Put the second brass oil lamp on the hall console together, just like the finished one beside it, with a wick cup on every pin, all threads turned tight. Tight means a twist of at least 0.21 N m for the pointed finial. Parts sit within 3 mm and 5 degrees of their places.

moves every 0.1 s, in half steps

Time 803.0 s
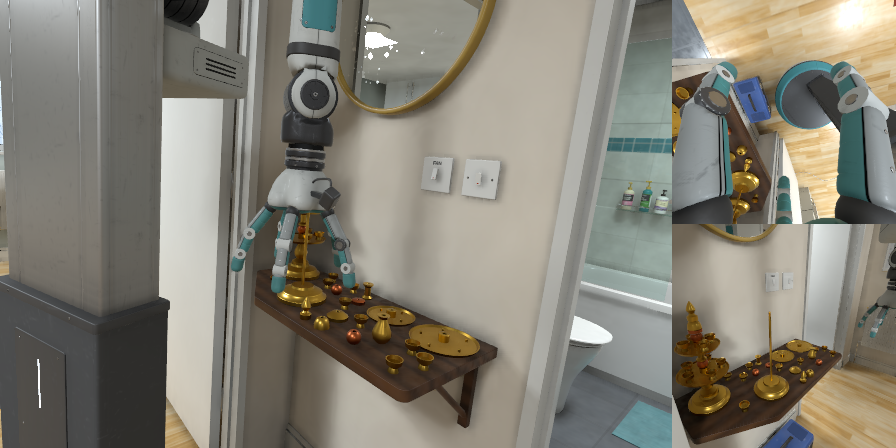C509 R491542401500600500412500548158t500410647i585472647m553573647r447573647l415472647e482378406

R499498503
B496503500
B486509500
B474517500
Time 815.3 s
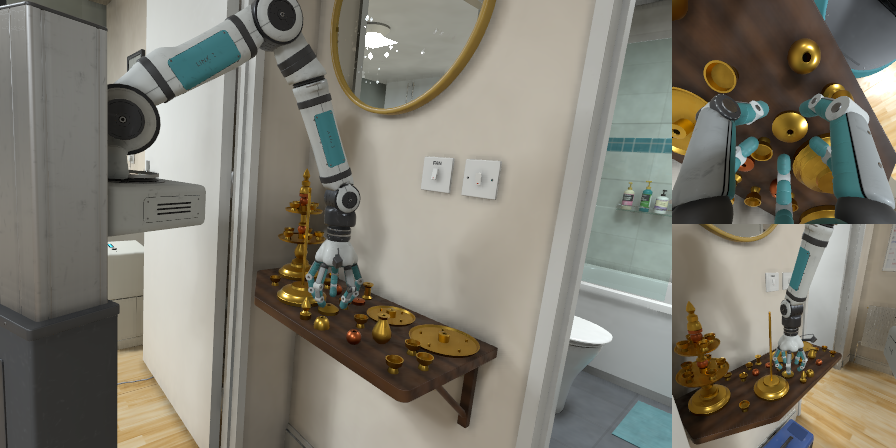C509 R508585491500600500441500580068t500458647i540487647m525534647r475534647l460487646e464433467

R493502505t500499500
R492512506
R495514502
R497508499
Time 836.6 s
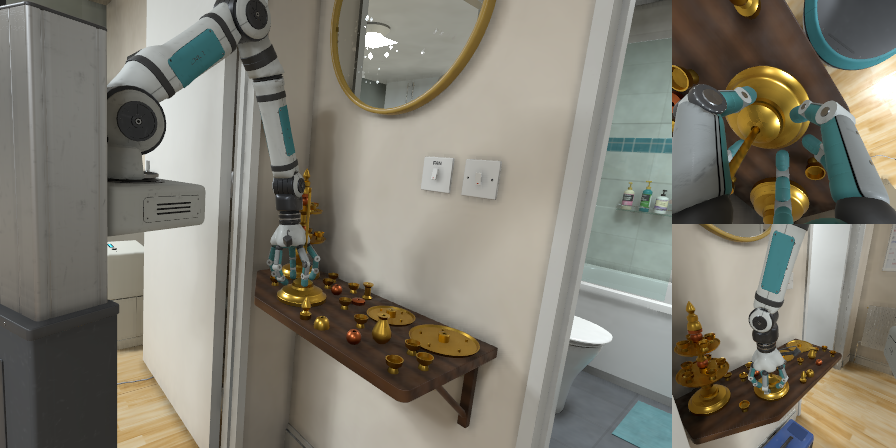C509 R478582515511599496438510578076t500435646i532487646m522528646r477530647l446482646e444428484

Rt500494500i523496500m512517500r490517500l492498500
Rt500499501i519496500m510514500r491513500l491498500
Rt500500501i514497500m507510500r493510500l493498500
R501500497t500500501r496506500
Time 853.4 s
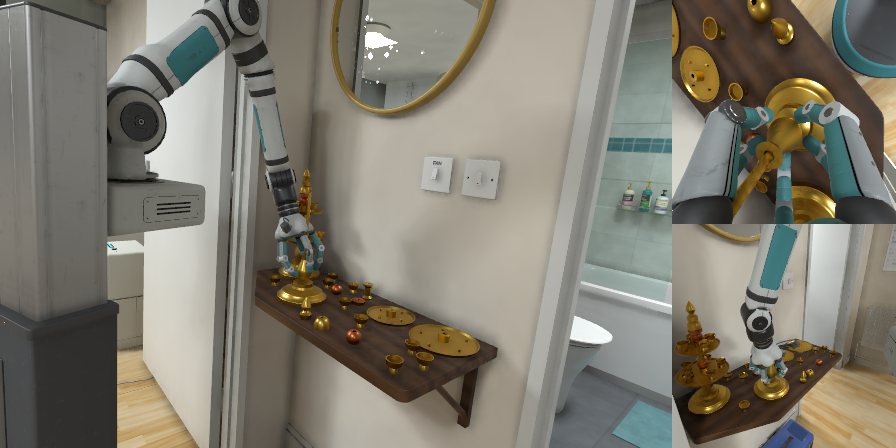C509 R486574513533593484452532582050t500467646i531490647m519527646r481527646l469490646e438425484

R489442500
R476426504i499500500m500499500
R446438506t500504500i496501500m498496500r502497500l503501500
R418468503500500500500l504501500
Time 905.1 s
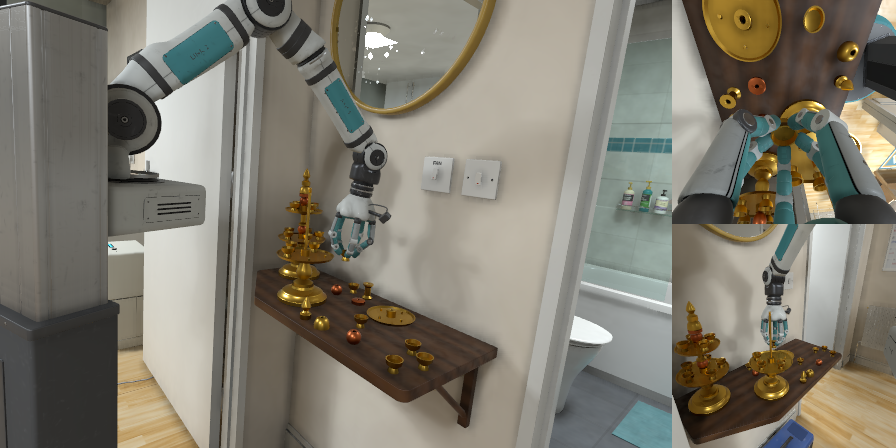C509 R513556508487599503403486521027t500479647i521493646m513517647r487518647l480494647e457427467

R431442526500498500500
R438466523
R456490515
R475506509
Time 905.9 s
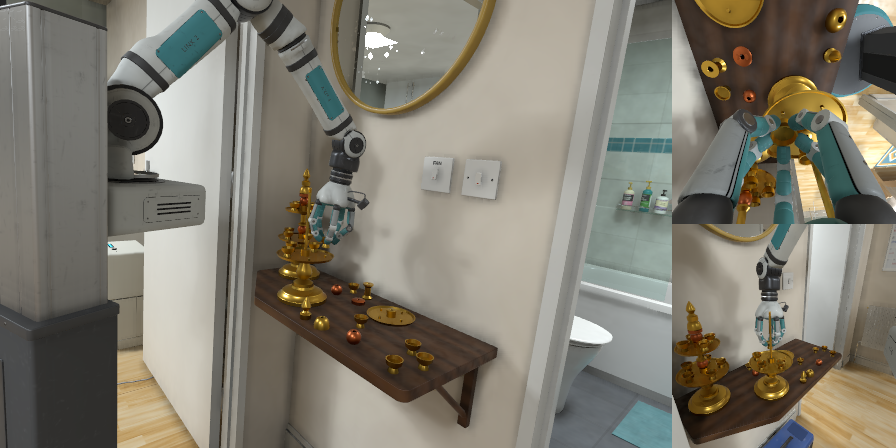C509 R501551512486599503403486519027t500479647i520494646m512518646r486518647l480493647e448421467

R498510496
R500522496
R500524496
R499518498
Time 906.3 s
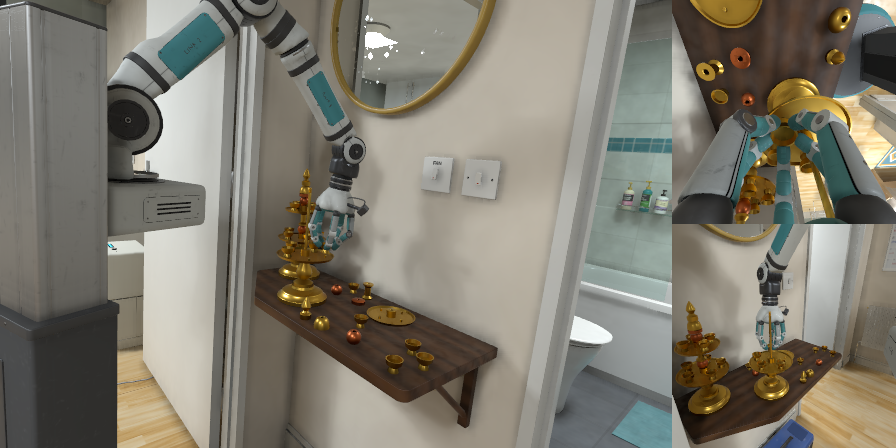C509 R501555512486599503403486519027t500479647i520494646m512518646r486518647l480493647e450422468

R499514498
R499512498i489505495m493489494l513504494
hold
hold
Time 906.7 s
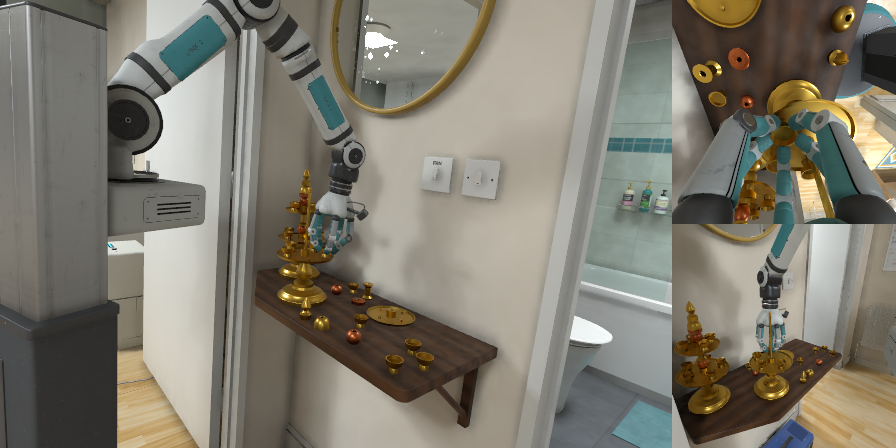C509 R501558512486599503403486519027t500479647i520494646m512518647r487518647l481493647e451423469

hold
Rt500505498i494502497m496494497r505494497l506502497
Rt500499500i499500500m499500500r500499500l500499500
Ri501500500m500501500r499500500l499500500
Rm500501500r499500500
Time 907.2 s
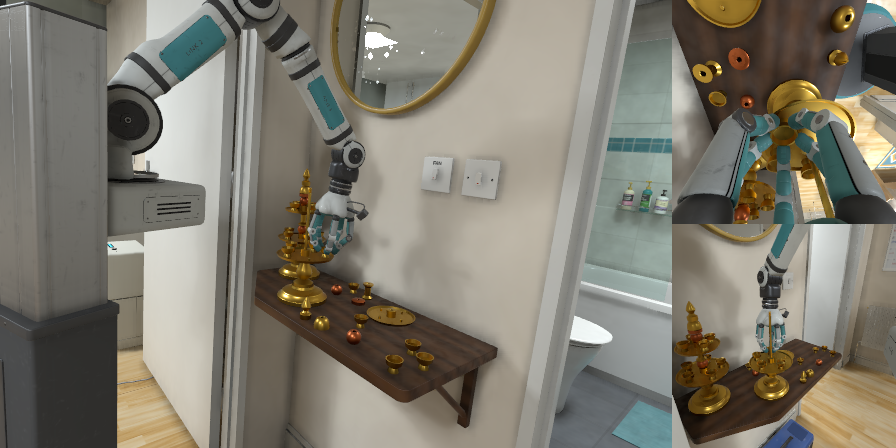C509 R501558512486599503403486519030t500477648i521493647m513519647r485519648l479493647e451423469

Rt500500499i501500499m501501499r500501499l500500499
Rt500499499i501500499r500501499l499500499
Rt500495499i505499499m503504499r498504499l495498499
Rt500494500i505499500l494498500
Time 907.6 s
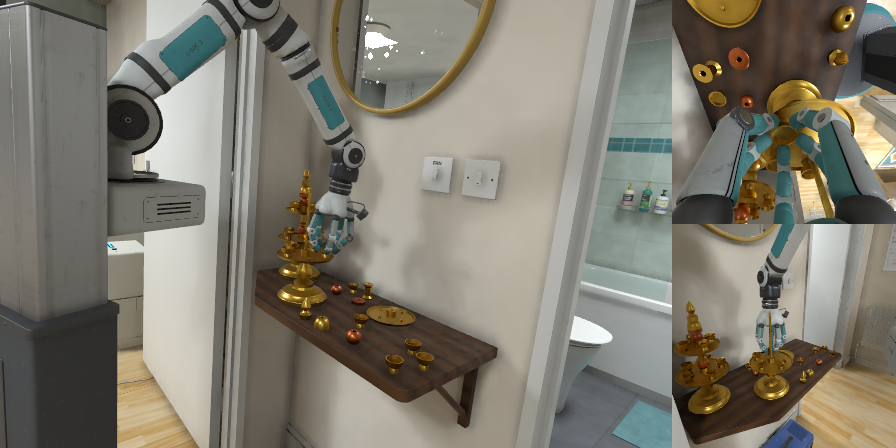C509 R501558512486599503403486519033t500476647i523493646m514520646r485520647l478493647e451423469

Rt500496500m502503500l496499500
Rt500499500i501499501m501501501r500501500
hold
Rm500499500r501499500
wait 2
R502490495t500499500i501500500m501501500r499501500l499500500
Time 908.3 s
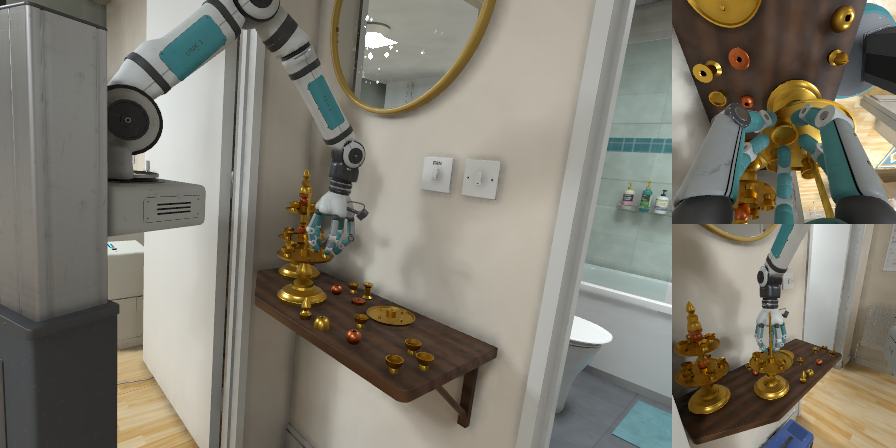C509 R501558512486599503403486519039t500472647i526491647m516522647r484522647l474491647e451423469

R506474489r499501500
R519470470501500497500
R539482439500498496500
R550508421499498494500
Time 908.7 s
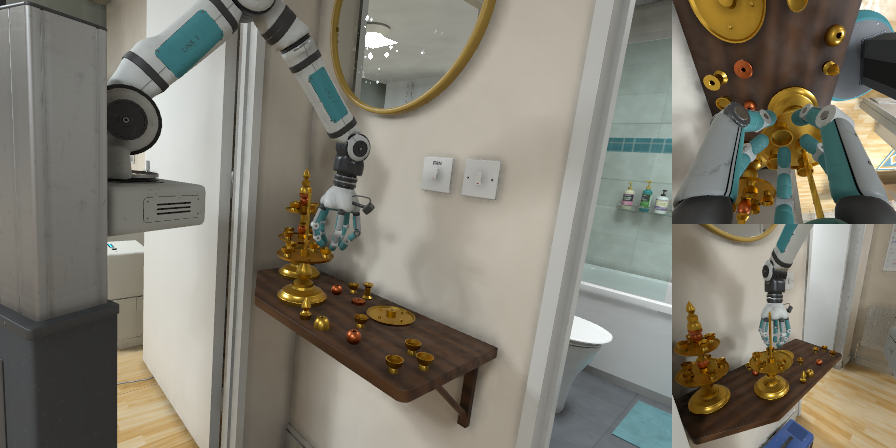C509 R504554508488599503403487519041t500471647i527491647m517523647r483523647l473491647e450421464

R550536419499498492500
R545558423499496492500
R541568429497496493500
R536572434496498491500
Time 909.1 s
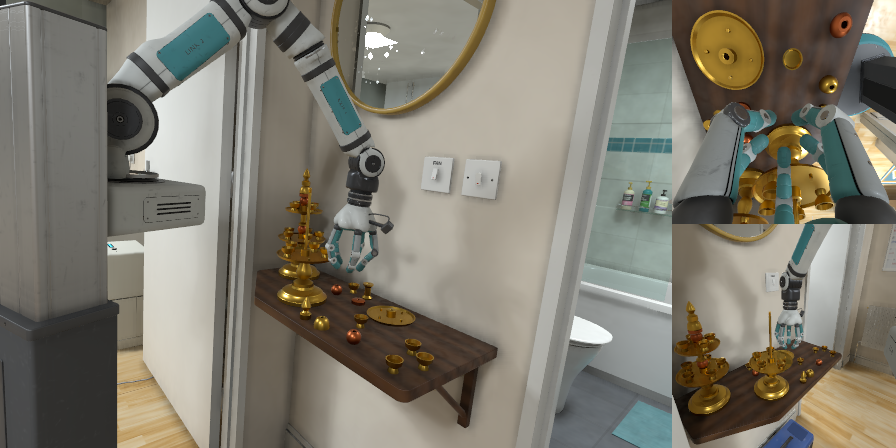C509 R516564489493600502402492516042t500471647i527491647m517523647r483523647l473491647e459426460

R534572434498498490500
R531566441498498490500
R526556449499498492500
R518544466499498494500
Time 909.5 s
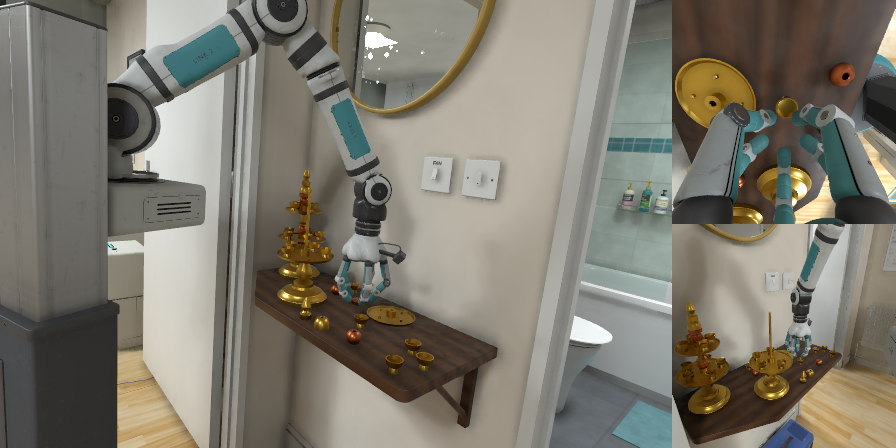C509 R523579477498600501401498515042t500471647i527491647m517523647r483523647l473491647e468434457

R509532481
R501520493
R498508496
hold
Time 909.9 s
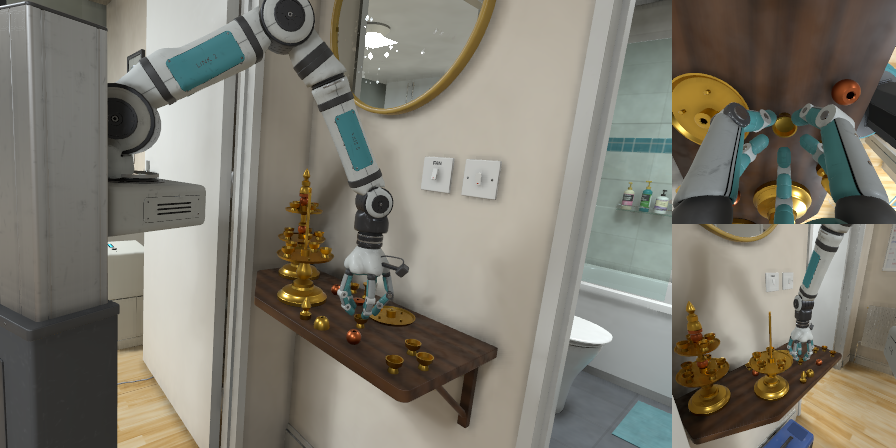C509 R525584474500600501401500514042t500471647i527491647m517523647r483523647l473491647e471437457

hold
hold
R497508499
R497518499t500502500i498501500m499498500r501498500l502500500
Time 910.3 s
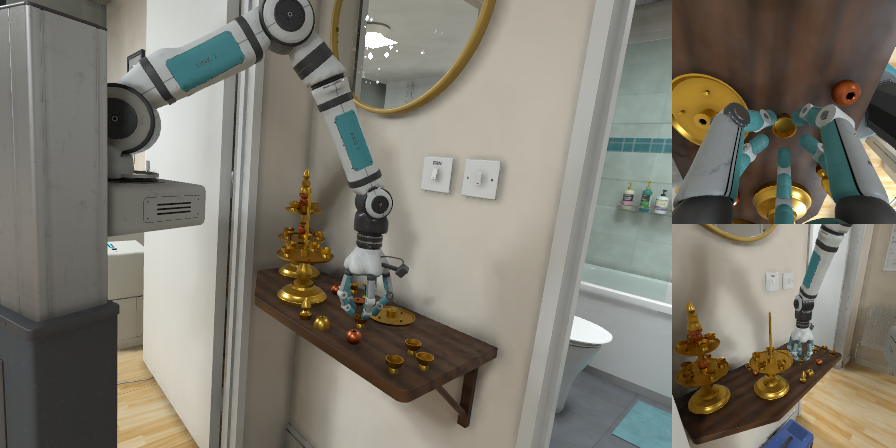C509 R525585474500600500401500514042t500471647i527491647m517523647r483523647l473491647e471437457

R499520498t500505500i495502500m497496500r503496500l505501500
R499514498499500498500t500508500i491503500m495493500r505493500l508502500
R497508499t500510500i490503500m494491500r506491500l510503500
Rt500505500i494502500m497496500r503495500l505502500
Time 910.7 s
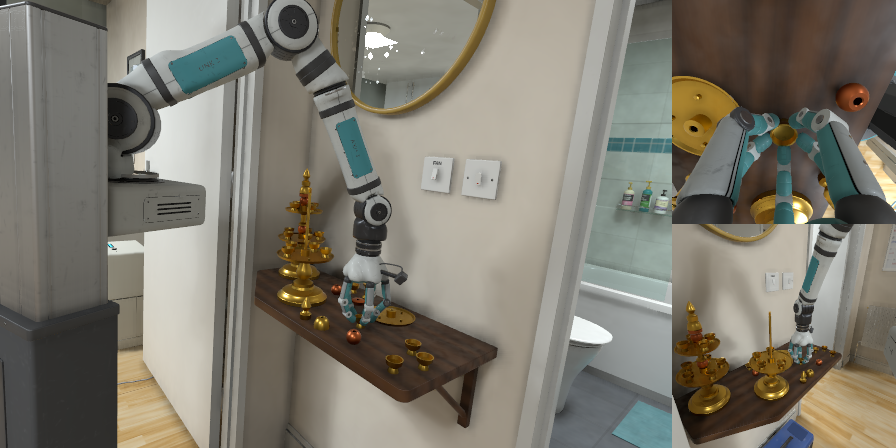C509 R525589474500600500401500514030t500478647i521493648m513518647r486519648l479493647e473440458

Rt500502499i497501498m499498499r502497498l502501499
Rt500505497i492503495m496495496r505493495l506502496
Rt500508496i488504493m493491494r508489493l511503494
Rt500510495i486505493m492489493r509488493l513504493
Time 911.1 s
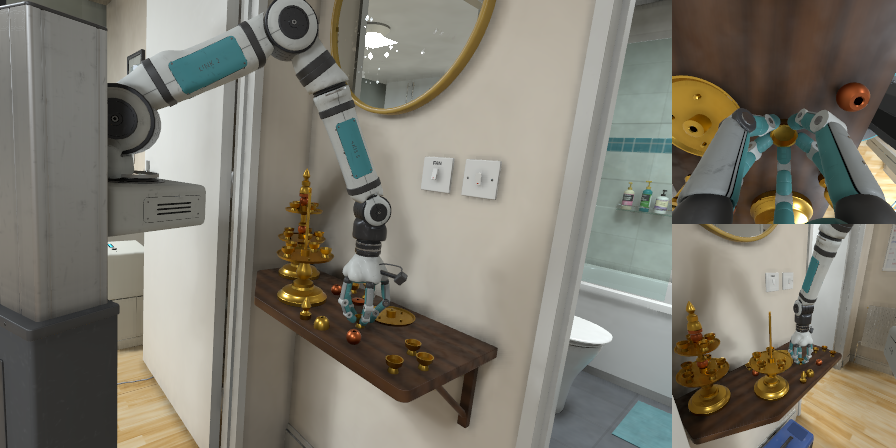C509 R525589474500600500401500514028t500478647i520493647m512517647r487518647l480493647e473440458

R497494499t500509495
R496476500m493490494
R489456505
R469438518503498501500
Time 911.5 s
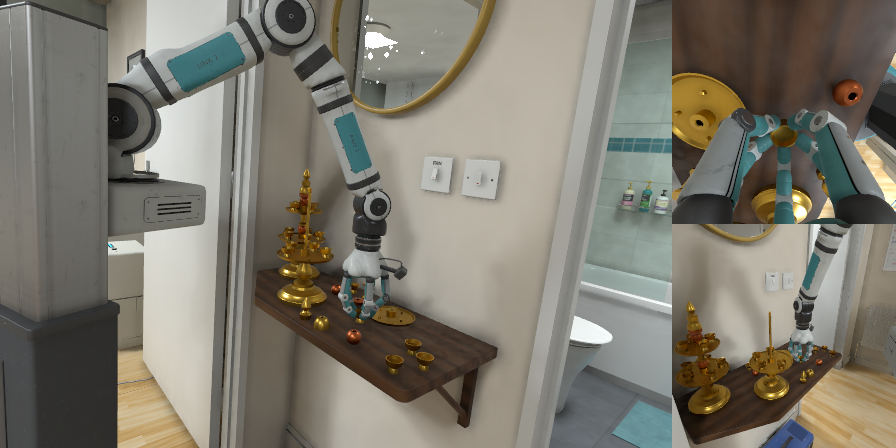C509 R524586474501600500401500514027t500479646i520493647m512517646r487518647l480493646e471436457

R448426532505496502500
R438420538505494502500
R436418539505494502500
R437420541
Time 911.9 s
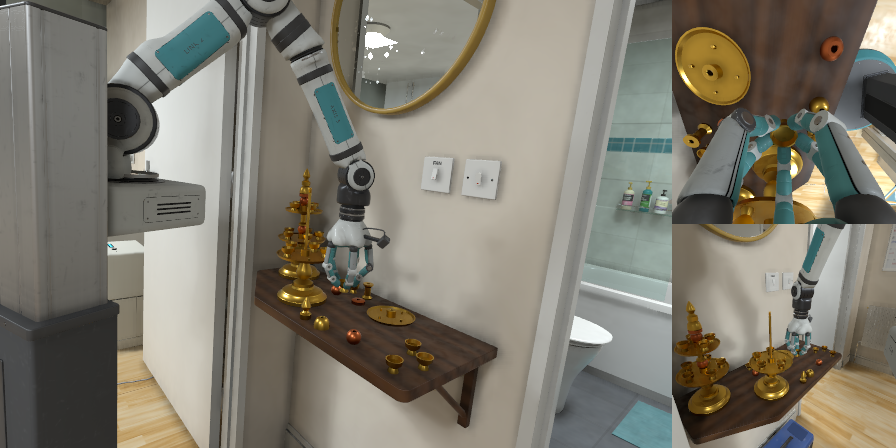C509 R514570481500600503401499511027t500479646i520493647m512517646r487518647l480494646e457423457

R436422543505496502500
R435430546505494502500
R434440549505496502500
R440456548503496503500
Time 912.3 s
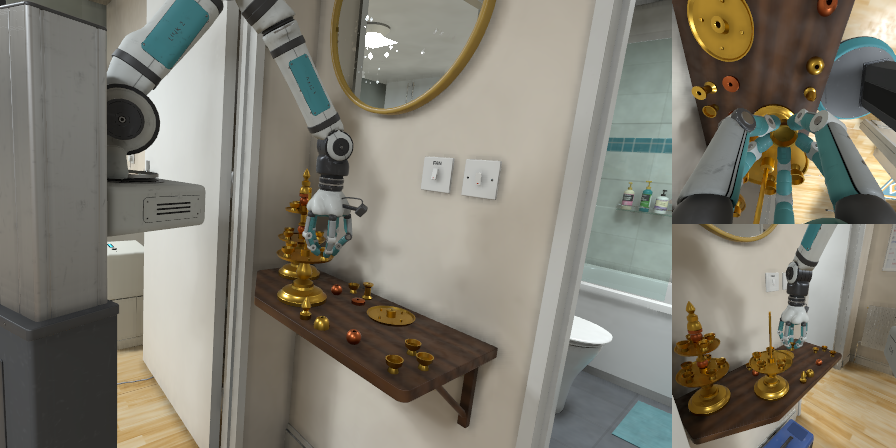C509 R498553492499600507400499508027t500479646i520493647m512517646r487518647l480494646e441413456

R453472543
R469494529503498501500
R484508514
R493508505
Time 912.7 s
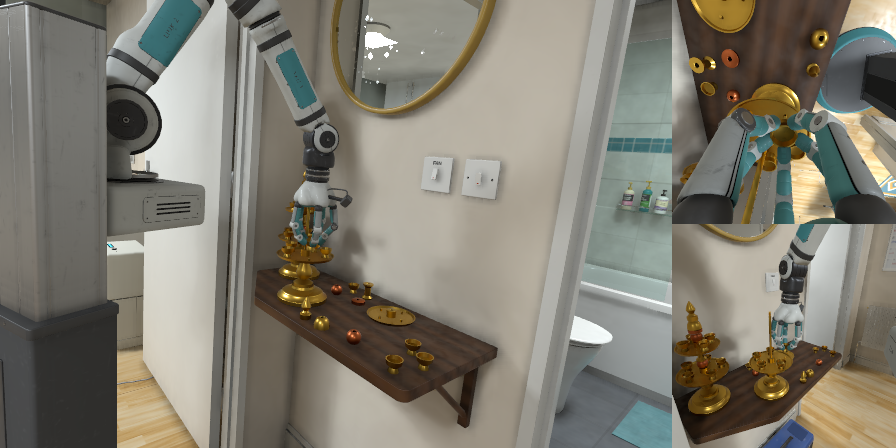C509 R491551499499600508400498506027t500479646i520493647m512517646r487518647l480494646e437411457

R498502501
Rt500508496i488506494r508488493l512503494
hold
hold
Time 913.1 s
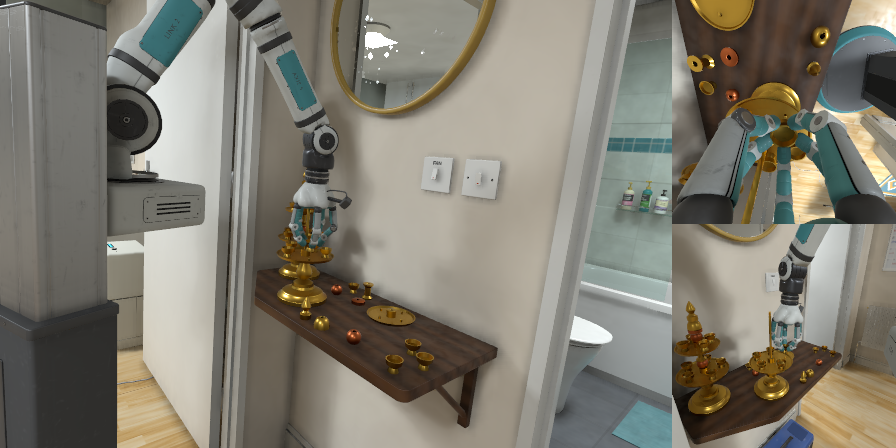C509 R490552499498600508400498506027t500479646i520494647m512517646r487518647l480493646e437412457

hold
hold
R501500497
hold
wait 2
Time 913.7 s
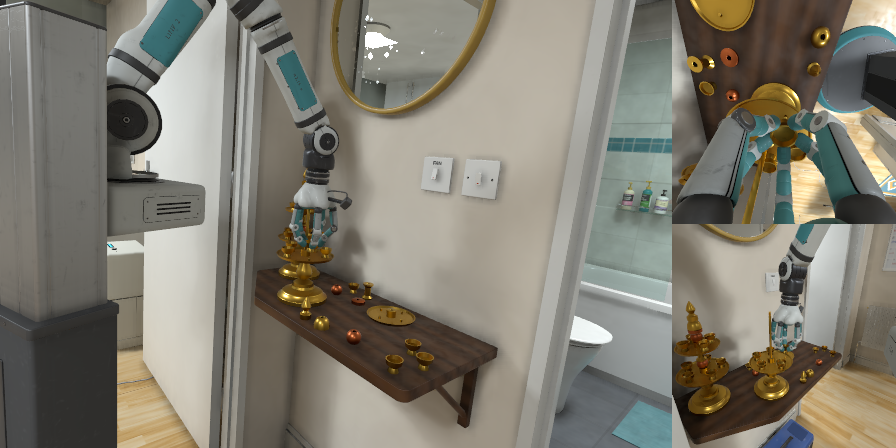C509 R491552499498600508400498506027t500479646i520494647m512517646r487518647l480493646e437412458

R499510498
R499522498
R499524498
R499518498
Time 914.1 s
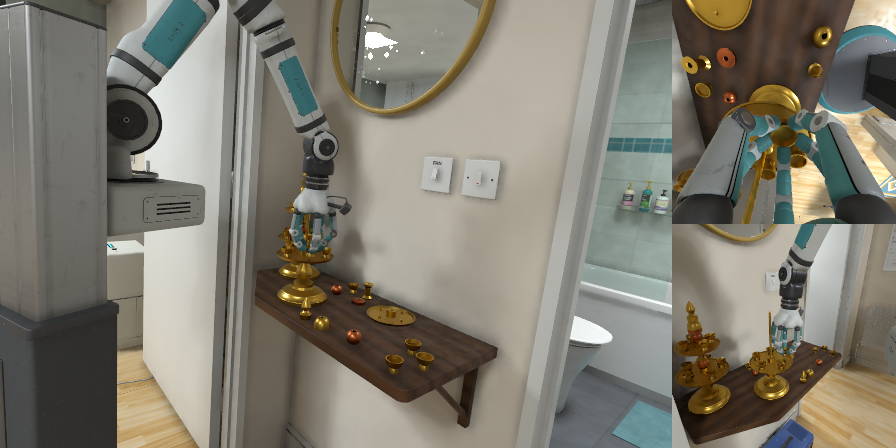C509 R491556499498600508400498506027t500479646i520494647m512517646r487518647l480493646e439413459

R499512498
R499510498
R499506498
hold
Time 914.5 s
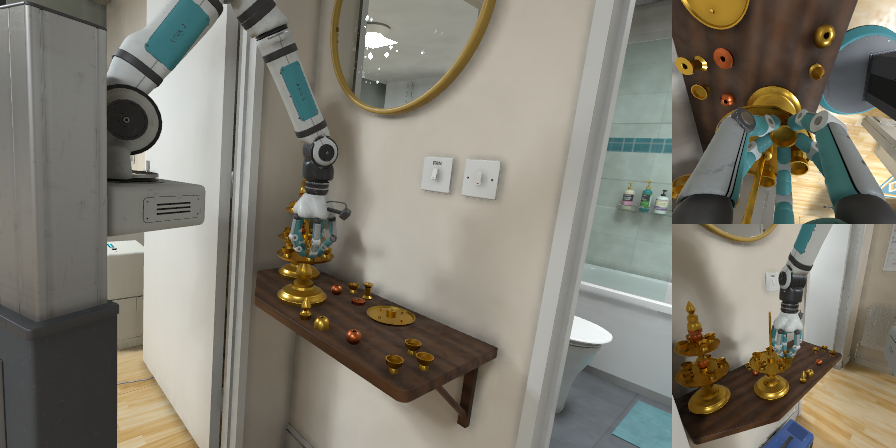C509 R491558499498600508400498506027t500479646i520494647m512517646r487518647l480493646e441414460

Rm494490494
hold
Rt500506497i491504495m496492496r507491495l509503496
Rt500502499i497501499m499497499r502497499l503501499
Rt500499500i501500500m500501500r500501500l499500500
Rm500501500
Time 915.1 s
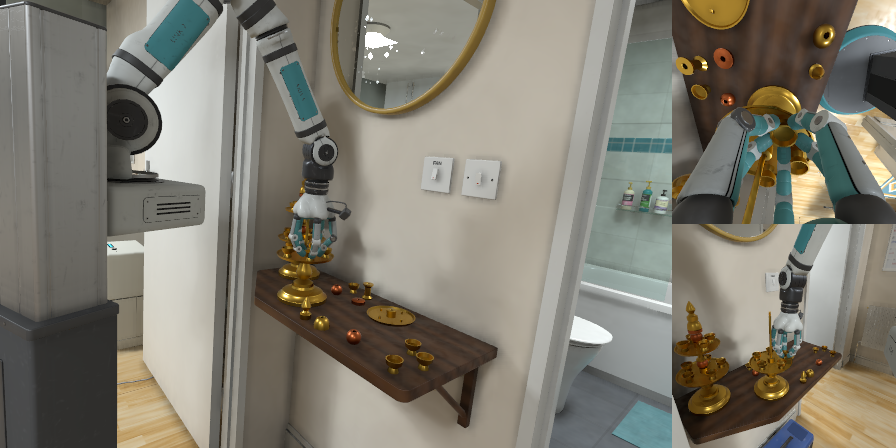C509 R491558499498600508400498506028t500478646i520493647m513518647r486519647l479493647e441414460

Rt500499500i501500500m500501500r500501500
Ri501500500m501501500r499500500l499500500
Rt500497500i503499500m502502500r498502500l497499500
Rt500496499i504499499m503503499r497503499l496498499
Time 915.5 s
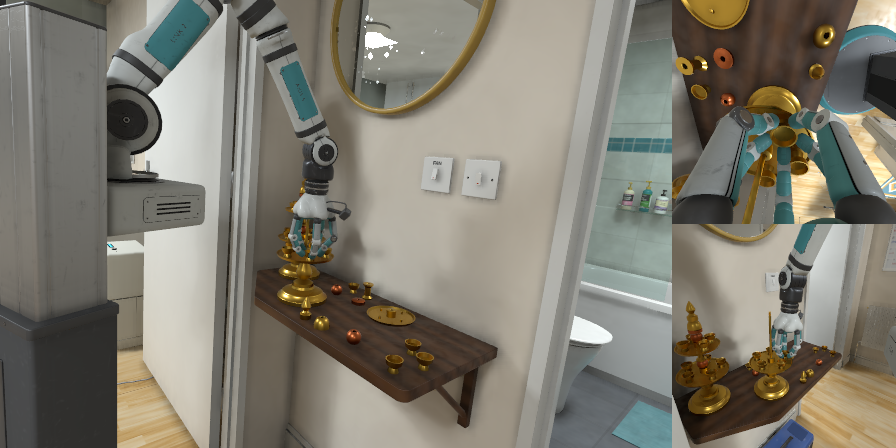C509 R491558499498600508400498506032t500476647i522493647m513519647r485520648l477493647e441414460

Rt500497500i503499500m502503500
Ri503499500l498499500
Rr500501500
Rm501500500
Rt500499500r501500500
hold
R498496496
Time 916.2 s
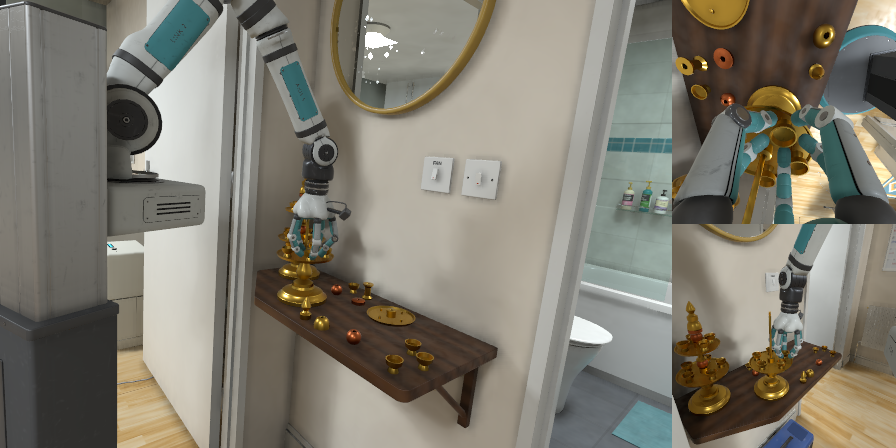C509 R491558499498600508400498506039t500473647i526492647m516522646r484523647l474491647e441414460

R503482492500502500500
R507468482500506500500
R522470455499516498500
R537488429497526499500
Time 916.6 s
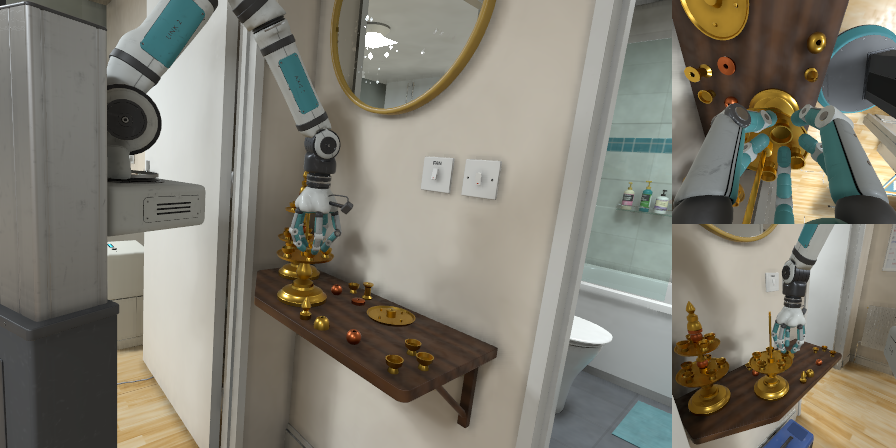C509 R493554495499600508401498512039t500472647i526492647m516522646r484523647l474491647e439412456

R544516417495530498500
R544538417494534496500
R544552422494534496500
R544560426496534495500
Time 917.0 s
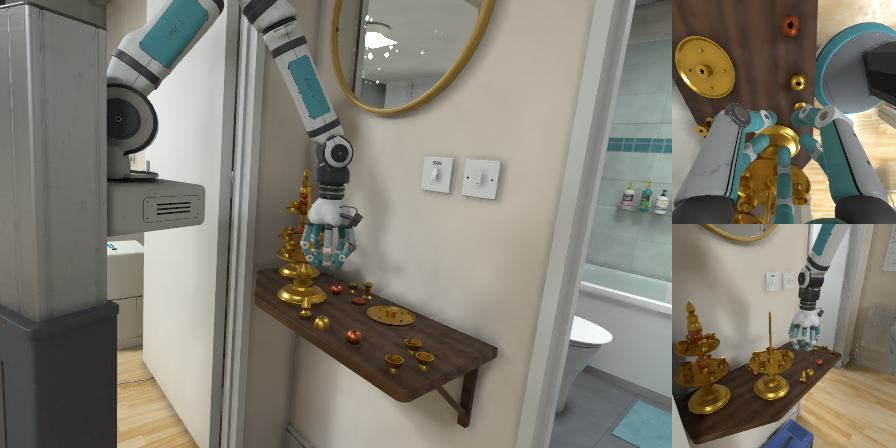C509 R502559480502600505405500532039t500472647i526492647m516522646r484523647l474491647e446415453

R543562429495534493500
R540562428495534493500
R539560430495534493500
R539556435497532493500
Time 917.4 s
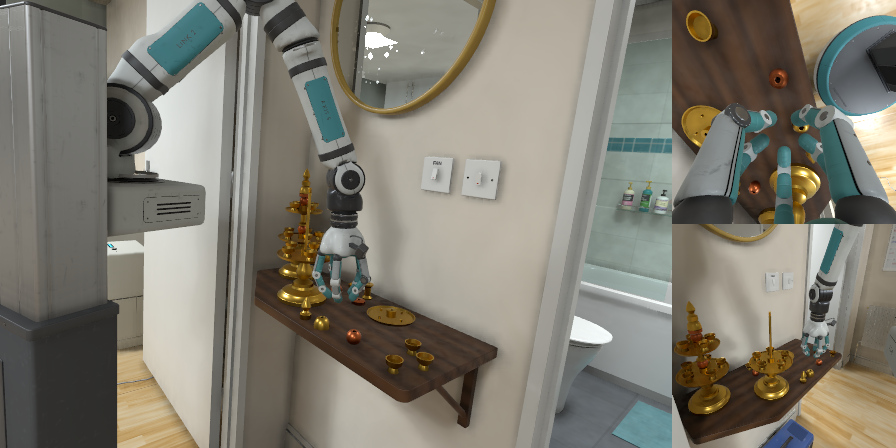C509 R512572464506600501416504555039t500472647i526492647m516522646r484523647l474491647e459423449

R532546444497526493500
R524538456498520495500
R515530474498512496500
R507524486499506498500
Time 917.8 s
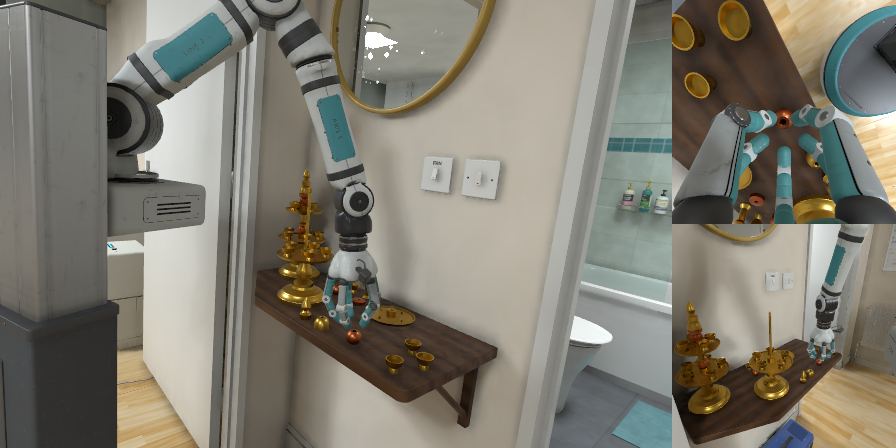C509 R519583453510600498428508569039t500472647i526492647m516522646r484523647l474491647e467429446

R502512495
hold
R498498501499500498500
hold
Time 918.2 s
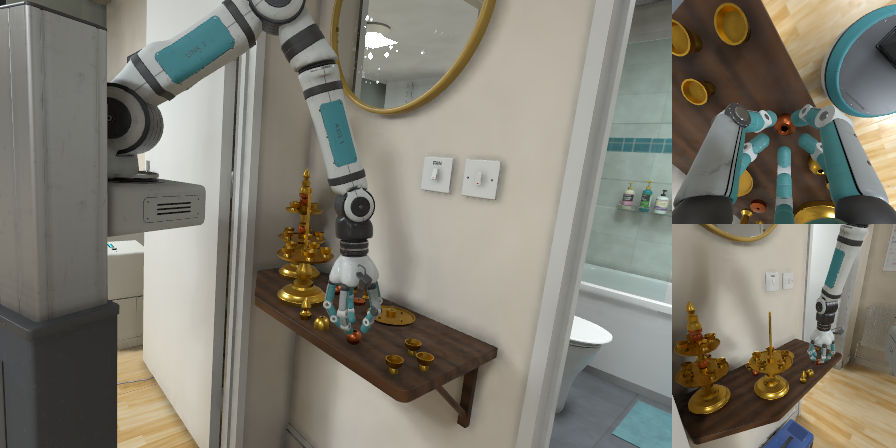C509 R519584452510599498429509570039t500472647i526492647m516522646r484523647l474491647e468431446

hold
hold
R499516498
R499530498t500502500i497501500m499499500r501498500l502501500
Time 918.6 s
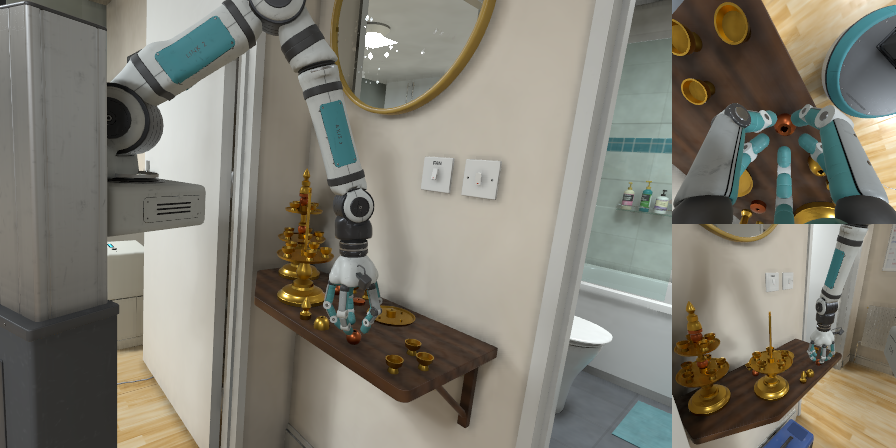C509 R519585452510599498429509570039t500472647i526492647m516522646r484523647l474491647e469432447

R500534500t500505500i494502500m497496500r503496500l505502500
R500526500r503496500
R499514498t500505500i494502500m497496500r503496500l505502500
Rt500505500i494502499m497496500r503495500l505502500
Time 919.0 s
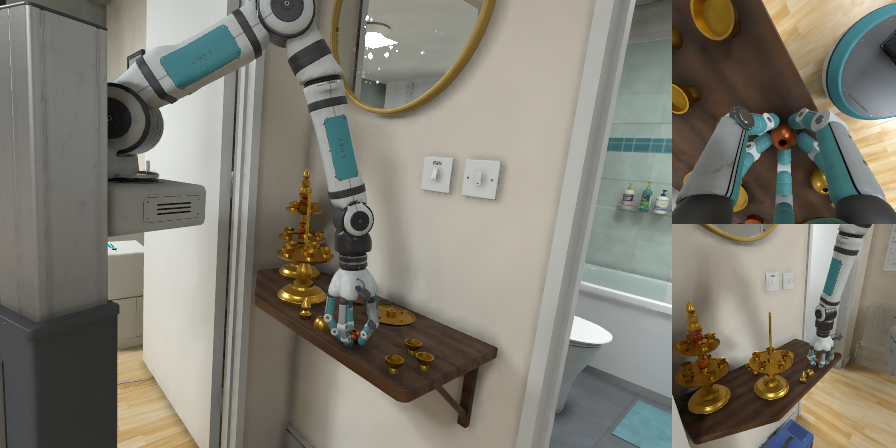C509 R520592452510599498429509570031t500477647i521493647m514519647r486519647l478493647e473436447

Rt500499500i496501500m499500500l505502500
Rt500504498i493502497m496495497r503495497l506502497
Rt500511494i484505491m491487491r509487491l515505491
Rt500518490i476508484m486480485r514481485l523508484
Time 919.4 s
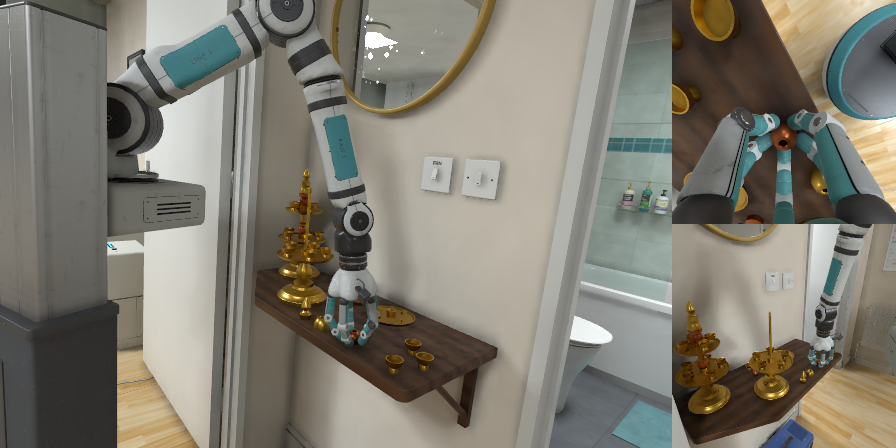C509 R520592452510599498429509570027t500478646i519494647m513518646r488517647l480493647e473436447

R498494501t500518490i474508483m485479485r515480485l524508484
R495476504
R491454510t500516491
R484430529
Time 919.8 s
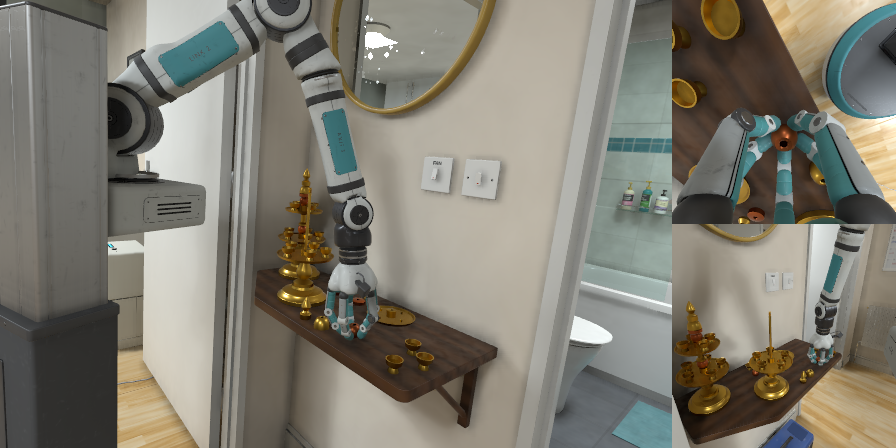C509 R519587453510599498429509570026t500479646i519494647m512518646r488517646l481493646e470433447

R475416548500498500500m486479485
R471410559
R470412561500498500500
R472412560
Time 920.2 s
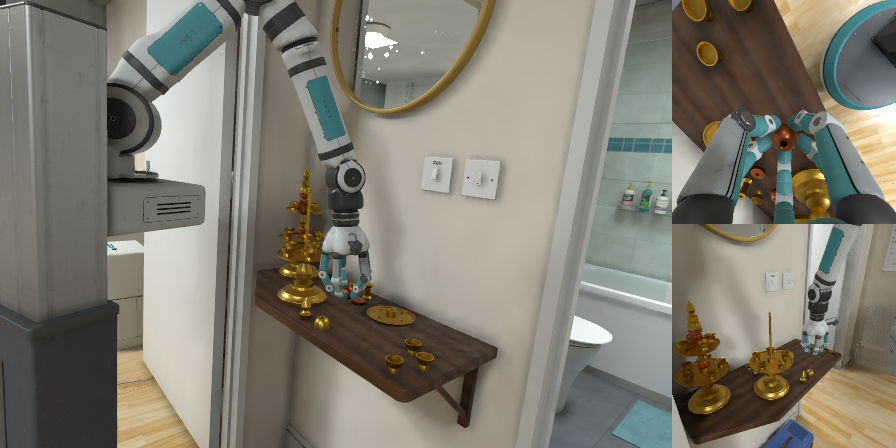C509 R514571463511599498428510569026t500479646i519494647m512518646r488517646l481493646e455420451

R470410561501496502500
R472410560m487479486r513481486l522509486
R471410559
R471410559501498502500
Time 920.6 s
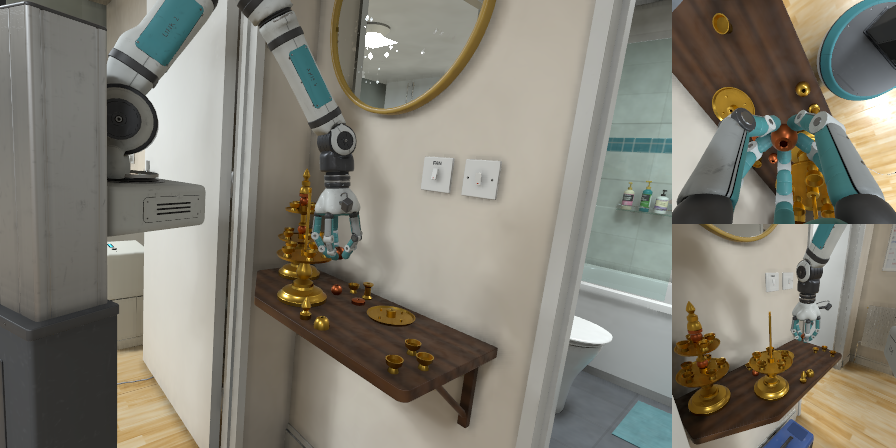C509 R507550478511599498427510568026t500479646i519494647m512518646r488517646l481494646e439411452

R471410559
R472412560500498500500
R472412560500496500500
R471412559
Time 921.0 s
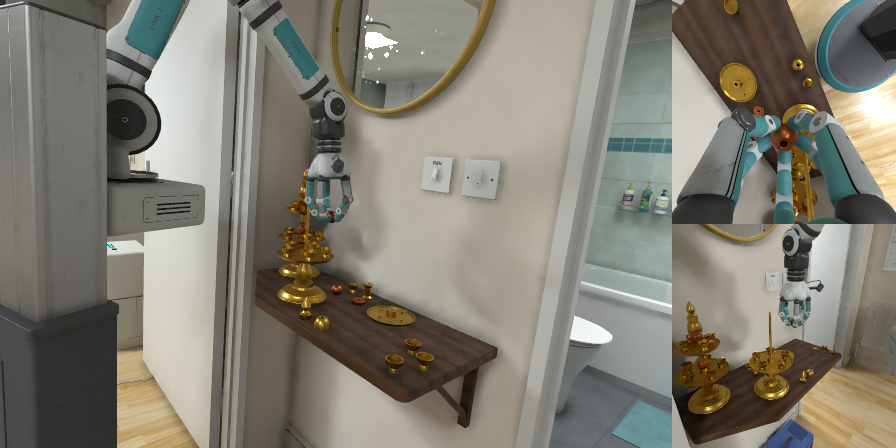C509 R501531491511599498426510566026t500479646i519494647m513517646r488517646l481494646e426406449

R469414559503498501500
R465420564503498501500
R458430564501498502500
R459450560
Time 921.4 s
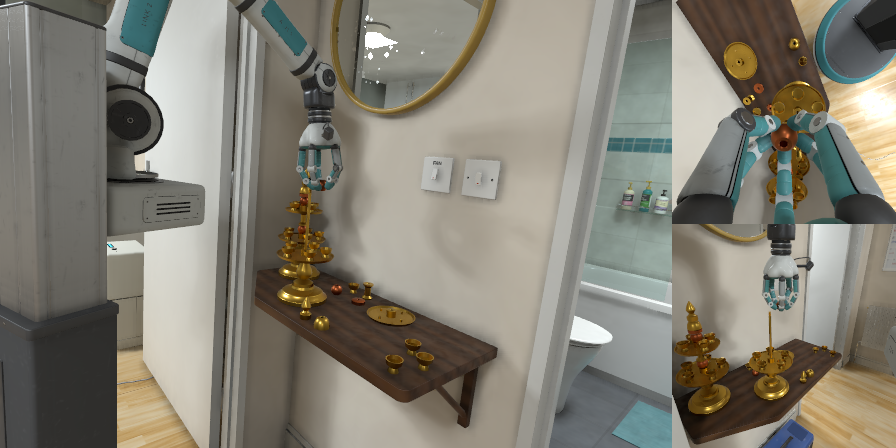C509 R493514505511599498425509565026t500479646i519494647m513517646r488517646l481494646e418404447

R462474552500496500500
R473498534
R486512517
R495512504501500502500
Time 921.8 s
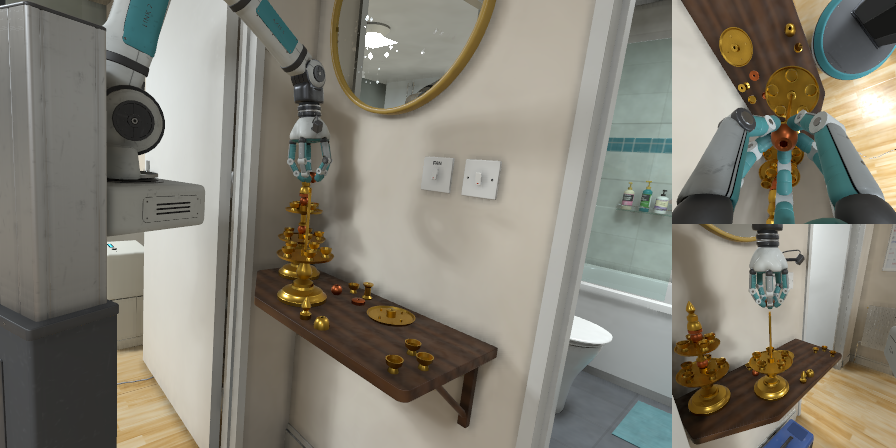C509 R487513513511599498424510564026t500479646i519494647m513517646r488517646l481494646e417404448

Ri474508482m487478485l522510486
hold
hold
hold
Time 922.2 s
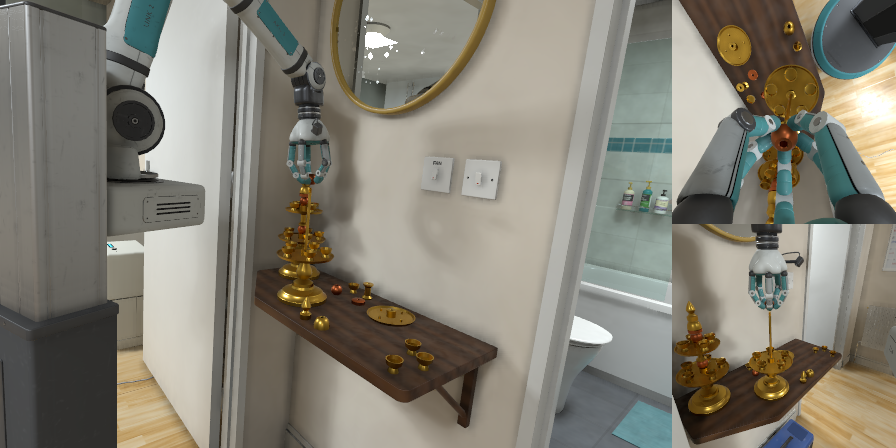C509 R487513513511599498424509564026t500479646i519494647m513517646r488517646l481494646e417404449

R500502496
R502506495
R502508495
R501510497
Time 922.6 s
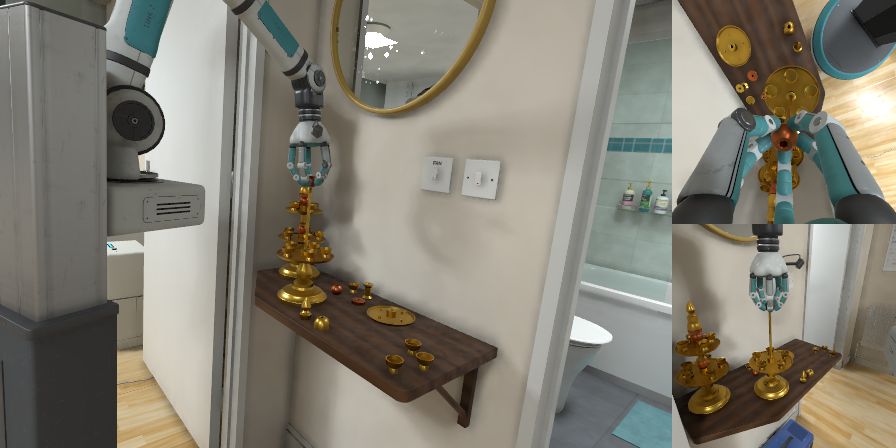C509 R487515512511599498424509564026t500479646i519494647m513517646r489517646l481494646e418405449

R499510498
R499508498
R501506497
R501504497
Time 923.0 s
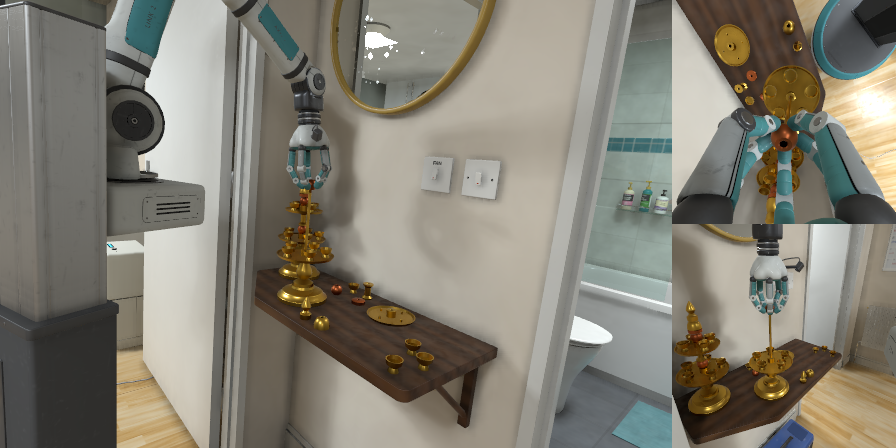C509 R487517513511599498424509564026t500480646i519494647m513517646r489517646l481494646e418405450

hold
hold
R499516498499500492500t501513494i478507486m490482489r510484490l518508489
R498534496497500484500t501510495i481506489m492484491r508486492l515507492
